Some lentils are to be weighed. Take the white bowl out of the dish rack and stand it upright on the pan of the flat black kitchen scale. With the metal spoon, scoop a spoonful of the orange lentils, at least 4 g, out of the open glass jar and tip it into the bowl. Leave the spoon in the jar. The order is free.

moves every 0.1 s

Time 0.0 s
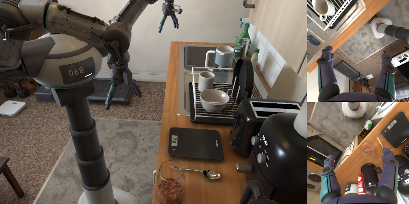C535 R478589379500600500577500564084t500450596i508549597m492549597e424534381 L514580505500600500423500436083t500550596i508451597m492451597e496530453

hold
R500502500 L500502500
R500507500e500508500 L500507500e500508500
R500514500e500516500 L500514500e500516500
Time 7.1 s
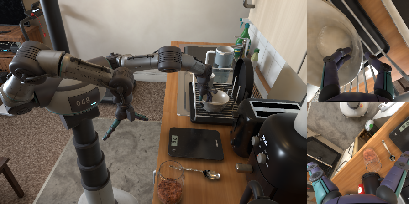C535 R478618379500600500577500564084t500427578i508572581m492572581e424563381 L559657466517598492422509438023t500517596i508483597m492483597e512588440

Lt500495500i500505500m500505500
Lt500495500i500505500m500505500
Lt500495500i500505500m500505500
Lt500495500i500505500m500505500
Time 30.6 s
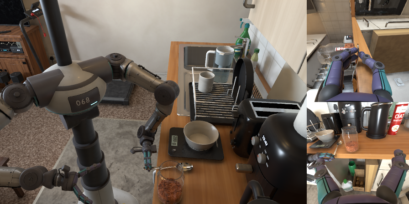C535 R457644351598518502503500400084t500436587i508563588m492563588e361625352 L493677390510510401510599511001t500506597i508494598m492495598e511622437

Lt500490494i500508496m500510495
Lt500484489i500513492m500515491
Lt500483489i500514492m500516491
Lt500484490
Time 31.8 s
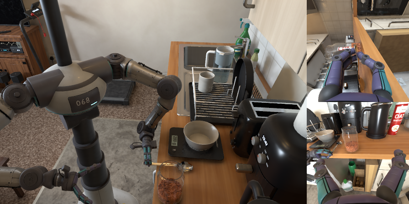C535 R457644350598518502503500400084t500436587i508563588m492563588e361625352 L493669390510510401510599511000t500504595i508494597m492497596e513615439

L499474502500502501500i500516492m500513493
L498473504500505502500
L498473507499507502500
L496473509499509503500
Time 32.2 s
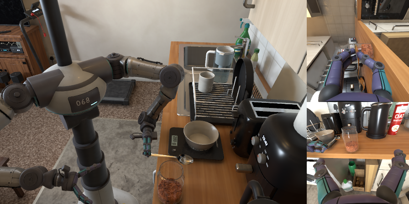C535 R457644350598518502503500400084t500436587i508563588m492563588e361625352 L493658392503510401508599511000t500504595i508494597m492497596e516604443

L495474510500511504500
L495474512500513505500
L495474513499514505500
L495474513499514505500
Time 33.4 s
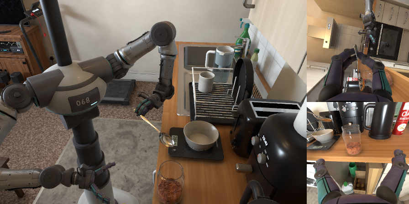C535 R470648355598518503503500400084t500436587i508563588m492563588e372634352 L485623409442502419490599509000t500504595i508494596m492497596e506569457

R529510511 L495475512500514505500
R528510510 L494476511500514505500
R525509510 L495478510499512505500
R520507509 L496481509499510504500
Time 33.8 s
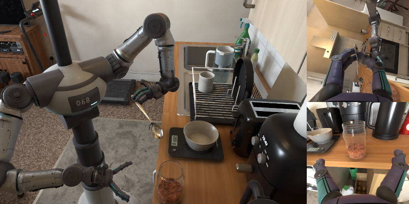C535 R481652360598518503503500400084t500436587i508563588m492563588e384641354 L482614413428497431486598511000t500504595i508494596m492497596e500562458

R515505506 L497486507499508502500
R510504504 L498491504499505502500
R506502503 L499495502500503501500
L499497501
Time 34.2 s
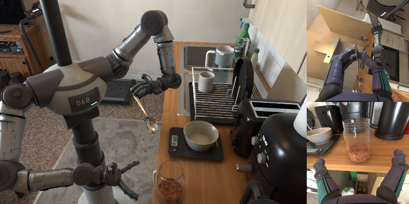C535 R487655362598518503503500400084t500436587i508563588m492563588e389643356 L481608416421494439483598512000t500504595i508494596m492497596e498560459

R500500500
hold
hold
R504501500
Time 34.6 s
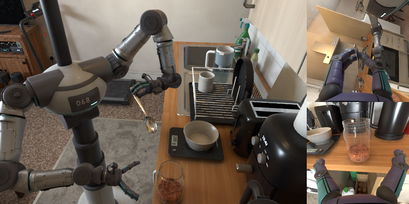C535 R487655362598518502503500400084t500436587i508563588m492563588e389643356 L481608416421494439483598512000t500504595i508494596m492497596e498560459

R509503500
R516506501
R522508501
R527510500 L500500501
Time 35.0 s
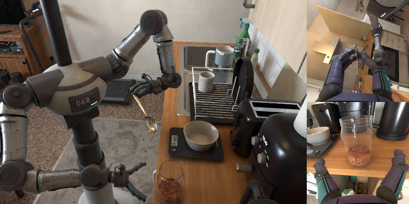C535 R494657362598518503503500400084t500436587i508563588m492563588e396644357 L481608416421494439483598512000t500504595i508494596m492497596e498560459

R530510501
R529510501 L500500500
R526508500
R520505500
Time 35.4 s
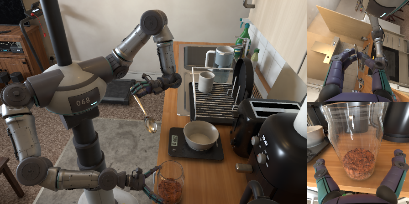C535 R506662363598517503503500400084t500436587i508563588m492563588e409644362 L481608416421494439483598512000t500504595i508494596m492497596e498560459

R515503501
R510502501
R506501500
hold
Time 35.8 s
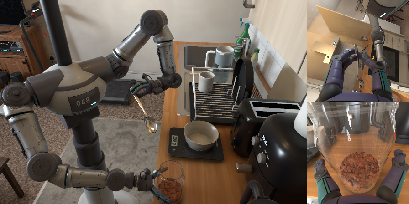C535 R511663363598518503503499400084t500436587i508563588m492563588e415642364 L481608416421494439483598512000t500504595i508494596m492497596e498560459

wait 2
Rt500503502i500498501m500498501
Rt500504503i500497502m500497502
Rt500504503i500495503m500495503
Rt500504503i500495503m500495503
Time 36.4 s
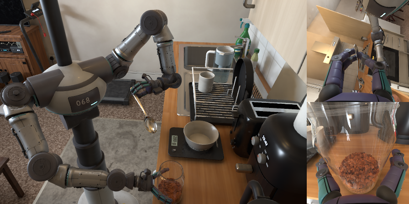C535 R511663363598518503503499400084t500440590i508560590m492560590e415642364 L481608416421494439483598512000t500504595i508494596m492497596e498560459

Rt500505503i500495503m500495503
Rt500506504i500496503m500496503 Lt500486492i500517490m500514492
Rt500506504i500496503m500496503
Rt500505503i500496503m500496503
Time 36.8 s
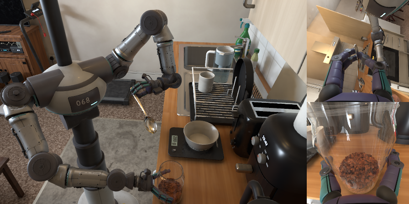C535 R511663363598518503503499400084t500446594i508555594m492555594e415642364 L481608416421494439483598512000t500505595i508494596m492497596e498560459

Ri500495503m500495503
Rt500500499i500494503m500494503
Rt500499499i500493502m500493502
Ri500494501m500494501
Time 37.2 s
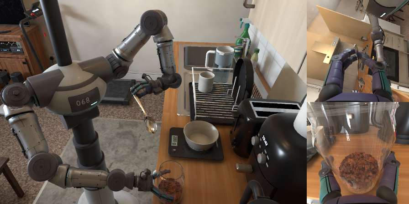C535 R511663363598518502503499400084t500446594i508548596m492547597e415642364 L481608416421494439483598512000t500505595i508494596m492497596e498560459

Ri500501500m500495500
Rm500495500
Rt500503502i500498501m500499501
Rt500517506i500485504m500488503
Rt500532506i500473504m500476503
Rt500541502i500466501m500466500
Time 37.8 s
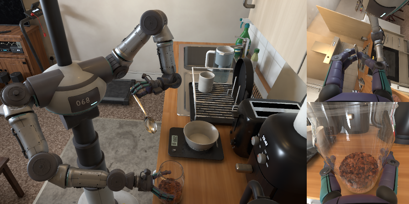C535 R511663363598518502503500400081t500453597i508546597m492545597e415642364 L481608416421494439483598512000t500505595i508494596m492497596e498560459

Rm500465500
hold
Rt500536501i500468501
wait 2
R500496500
R500492500
R500487500
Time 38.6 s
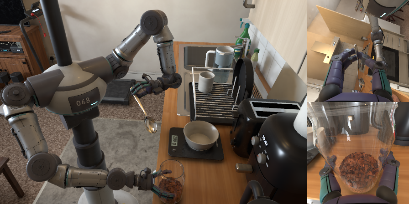C535 R512661363598518502503499400080t500453597i508545597m492544597e415642363 L481608416421494439483598512000t500505595i508494596m492497596e498560459

R500483500
R500479500497499499500
R500479499494498498500
R500482498491497497500
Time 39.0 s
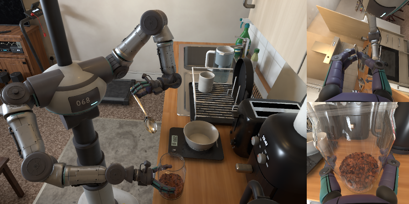C535 R512652362599516503505493400080t500453597i508545597m492544597e414638360 L481608416421494439483598512000t500505595i508494596m492497596e498560459

R500485498488496497500
R501488498487496496500
R501489497486495496500
R501489497485495496500
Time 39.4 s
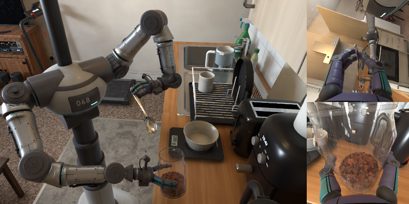C535 R512647361599511508510472404080t500453597i508545597m492544597e414635358 L481608416421494439483598512000t500505595i508494596m492497596e498560459

R500489497485495496500
R500489497486495496500t500535502i500467501m500464500
R501489497486496496500
R501489497485496496500
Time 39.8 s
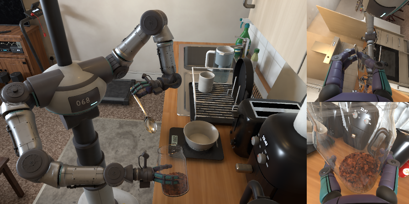C535 R513643360599508512514454412081t500453596i508545597m492544597e415632356 L481608416421494439483598512000t500505595i508494596m492497596e498560459

R501489497485495496500
R501489497485495496500
R501489497485495496500
R500489498486495496500
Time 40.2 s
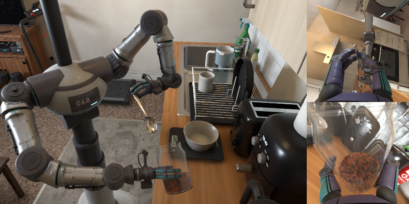C535 R513639359598505518517434427081t500452596i508544597m492543598e416629355 L481608416421494439483598512000t500505595i508494596m492497596e498560459

R500489497486495496500
R501489497485495496500
R501489497485496496500
R501489497486496496500
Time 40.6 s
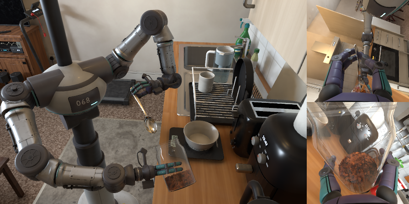C535 R514634357597504525517417447081t500452596i508544597m492543598e417626354 L481608416421494439483598512000t500505595i508494596m492497596e498560459

R500489497486495496500
R501488497485495496500
R501489497485495496500
R501490498487496496500t500542500i500467499m500467498
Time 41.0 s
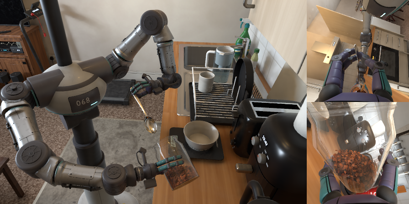C535 R514629356595504531514406468081t500452596i508544598m492543598e419623354 L481608416421494439483598512000t500505595i508494596m492497596e498560459

R500491498489497497500
R500494499492498498500
R500496499495498498500
R500497500
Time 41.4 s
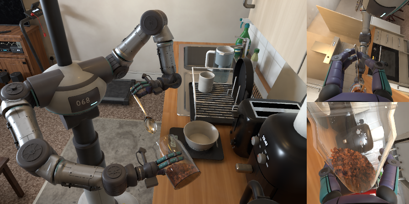C535 R514627355594504534512403479080t500453596i508544597m492543597e420621355 L481608416421494439483598512000t500505595i508494596m492497596e498560459

hold
hold
hold
hold
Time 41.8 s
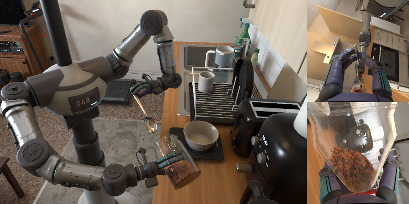C535 R514627355594504534512403479080t500453596i508544597m492543597e420621355 L481608416421494439483598512000t500505595i508494596m492497596e498560459

hold
hold
hold
hold
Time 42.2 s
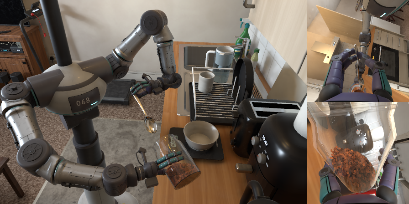C535 R514627355594504534512403478080t500453596i508544597m492543597e420621355 L481608416421494439483598512000t500505595i508494596m492497596e498560459

L501501498499500500500
L503502494498499499500
L506504490
L508506486498499498500
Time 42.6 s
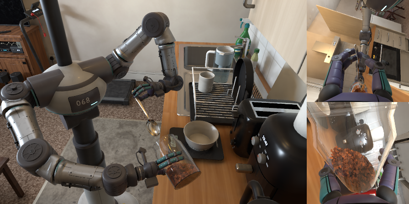C535 R514627355594504534512403478080t500453596i508544597m492543597e420621355 L483610413421494438484598510000t500505595i508494596m492497596e500562457

L510509482498499498500
L511511481499499498500
L511512481
L510513481
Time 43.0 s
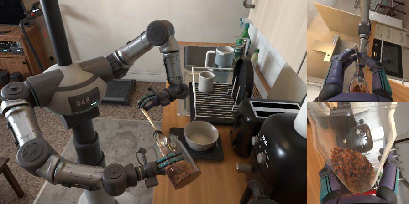C535 R514627355594504534512403478080t500453596i508544597m492543597e420621355 L488615404422495438486599509000t500505595i508494596m492497596e504567451

L509513482499500500500t500486493i500518489
L509511484
L508508486
L506507487
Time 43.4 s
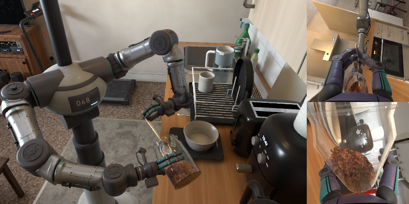C535 R514627355594504534512403478080t500453596i508544597m492543597e420621355 L492619398422494438486599508000t500505596i508495596m492498596e507573445

L506506489499500499500t500485491i500516490m500512493
L506504490
L505504490
L505504490
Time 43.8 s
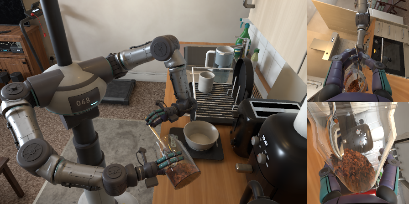C535 R514627355594504534512403478080t500453596i508544597m492543597e420621355 L495622392422494438487599507000t500505596i508495596m492498596e508577442

L505504490499499499500
L505504490
L506504490
L506504490499500500500
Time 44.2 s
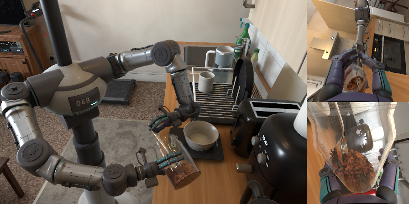C535 R514627355594504534512403478080t500453596i508544597m492543597e420621355 L498624388422494438488599506000t500505596i508495596m492497596e508581439

L504504491498500499500
L503505493497500498500
L502505496495500497500
L501505498494500497500
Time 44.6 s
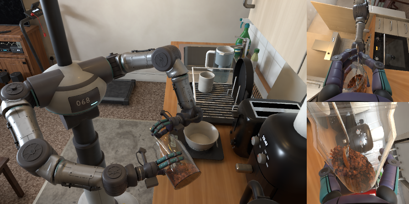C535 R514627355594504534512403478080t500453596i508544597m492543597e420621355 L499626385422493438491600500000t500505596i508496596m492497596e509584436

L500505499494500496500
L500505500493500496500
L500504501492500496500
L499503501492500495500
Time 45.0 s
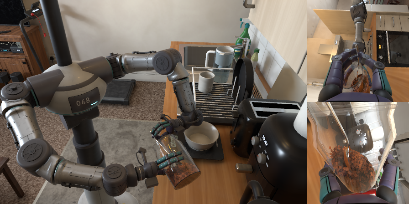C535 R514627355594504534512403478080t500453596i508544597m492543597e420621355 L499628385421491439497599489000t500505596i508495596m492497596e510587436

L499503501492500495500
L499502501492500496500
L499501501493500496500
L499500501494500497500
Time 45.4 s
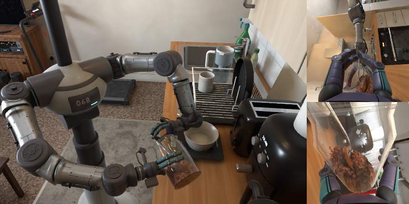C535 R514627355594504534512403478080t500453596i508544597m492543597e420621355 L499629385421490440503598479000t500505596i508495596m492498596e510589436

L500500501496500498500
L500500501497500498500
hold
L499499500
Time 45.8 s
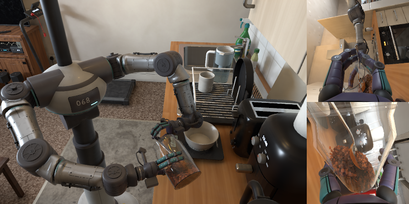C535 R514627355594504534512403478080t500453596i508544597m492543597e420621355 L499629385420489441506597475000t500505596i508495596m492498596e511590436

hold
hold
hold
hold
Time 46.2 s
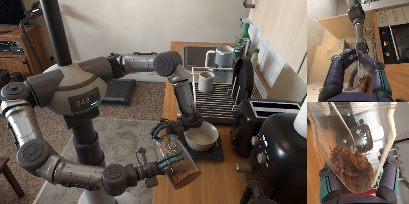C535 R514627355594504534512403478080t500453596i508544597m492543597e420621355 L499629385420489441505597475000t500505596i508495596m492498596e511589436

hold
L499499501
hold
hold
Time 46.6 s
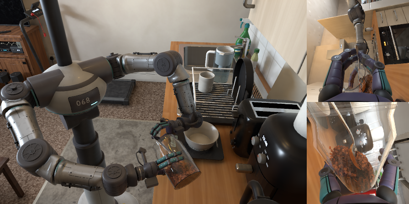C535 R514627355594504534512403478080t500453596i508544597m492543597e420621355 L499629385420489441505597475000t500505596i508495596m492498596e511589436

hold
hold
hold
hold
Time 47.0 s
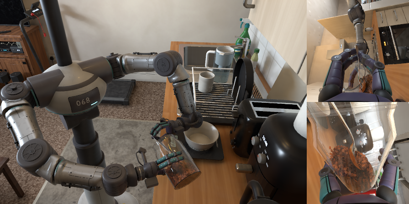C535 R514627355594504534512403478080t500453596i508544597m492543597e420621355 L499629385420489441505597475000t500505596i508495596m492498596e511589436

Lt500484490i500516491m500511494
hold
hold
hold
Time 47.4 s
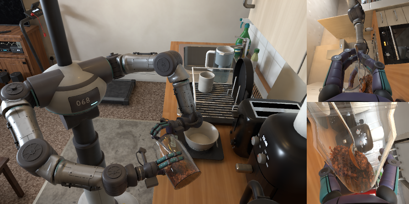C535 R514627355594504534512403478080t500453596i508544597m492543597e420621355 L499629385420489441505597475000t500505595i508495596m492498596e511589436

hold
hold
hold
hold
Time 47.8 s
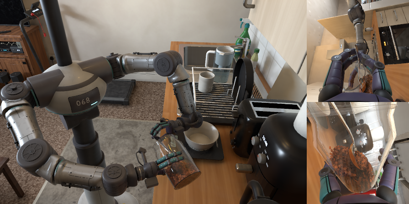C535 R514627355594504534512403478080t500453596i508544597m492543597e420621355 L499629385420489441505597475000t500505595i508495596m492498596e511589436

hold
hold
hold
hold
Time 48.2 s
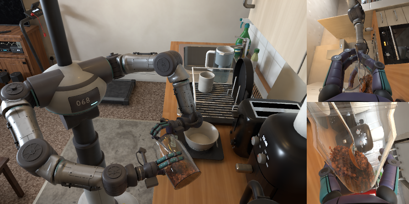C535 R514627355594504534512403478080t500453596i508544597m492543597e420621355 L499629385420489441505597475000t500505595i508495596m492498596e511589436

hold
hold
hold
hold
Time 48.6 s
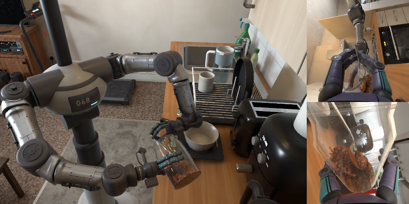C535 R514627355594504534512403478080t500453596i508544597m492543597e420621355 L499629385420489441505597475000t500505595i508495596m492498596e511589436

hold
hold
hold
hold
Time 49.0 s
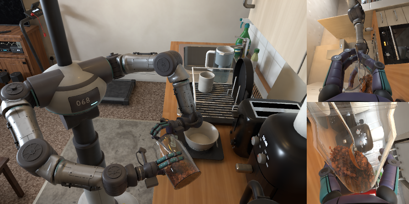C535 R514627355594504534512403478080t500453596i508544597m492543597e420621355 L499629385420489441505597475000t500505595i508495596m492498596e511589436

hold
hold
hold
hold
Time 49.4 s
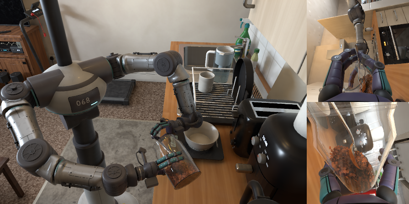C535 R514627355594504534512403478080t500453596i508544597m492543597e420621355 L499629385420489441505597475000t500505595i508495596m492498596e511589436

hold
hold
hold
hold
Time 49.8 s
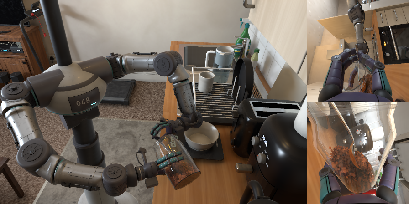C535 R514627355594504534512403478080t500453596i508544597m492543597e420621355 L499629385420489441505597475000t500505595i508495596m492498596e511589436

hold
hold
hold
hold
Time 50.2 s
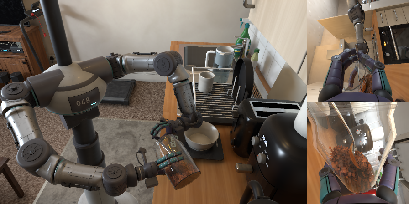C535 R514627355594504534512403478080t500453596i508544597m492543597e420621355 L499629385420489441505597475000t500505595i508495596m492498596e511589436

L499500502
L498500504499500500500
L496500506498500499500e503499507
L494500509497499498500e503497508
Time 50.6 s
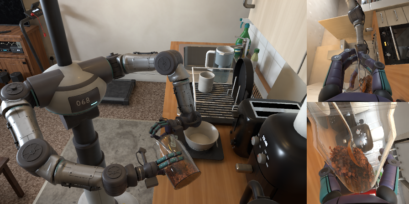C535 R514627355594504534512403478080t500453596i508544597m492543597e420621355 L498629387420489441506596474000t500505595i508495596m492498596e511589438

L493500511496499498500e502496507
L492501513496499498500
L491501516496499498500
L490501518496499497500
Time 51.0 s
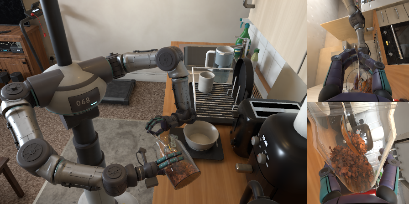C535 R514627355594504534512403478080t500453596i508544597m492543597e420621355 L494630393421488440510594468000t500505595i508495596m492498596e512587441

L489500519496499498500
L489498519497499498500
L489498519498500498500
L488497520498500499500
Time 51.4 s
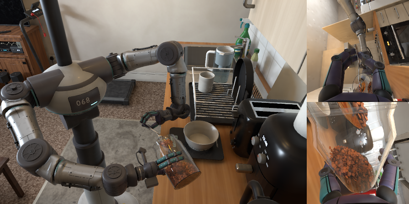C535 R514627355594504534512403478080t500453596i508544597m492543597e420621355 L489629402421487439513593464000t500505595i508495596m492498596e513584446

L488497521
L490497521499499500500
L493498522499498500500
L497499522500496500500
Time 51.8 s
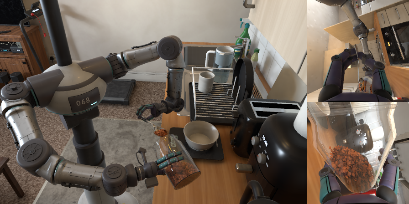C535 R514627355594504534512403478080t500453596i508544597m492543597e420621355 L485629411423487437514592464000t500505595i508495596m492498596e513581452

L501501522500493500500
L504503522500491501500
L509506521501489501500
L513509520501487501500
